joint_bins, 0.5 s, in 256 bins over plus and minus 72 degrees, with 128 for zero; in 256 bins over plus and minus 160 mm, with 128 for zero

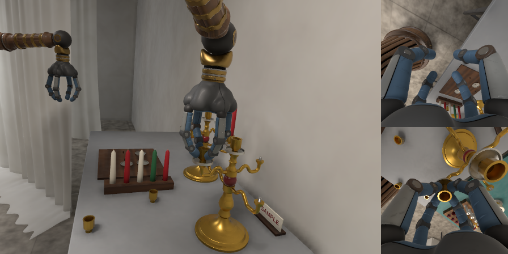R joints 85 92 -109 109 85 -72 134, 537 -561 267, 0 0 -100, -33 -94 0, 23, tips 0 -21 178, 21 0 179, 2 22 178, -21 -1 179. L joints 84 67 -100 132 66 -98 -83, 471 359 259, 0 0 -100, 66 75 0, 59, tips 0 40 179, 39 0 179, 0 -39 179, -39 0 179. Torso joints 465. Camera 93 -936 468, 69 68 -24, 71 -69 11

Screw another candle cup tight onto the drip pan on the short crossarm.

129 128 129 128 128 128 154 11 128 128 128 128 129 128 127 128 127 129 131 128 128 128 128 128 128 128 128 77 128 128 128 128 128 128 128 128 128 128 128 128 128
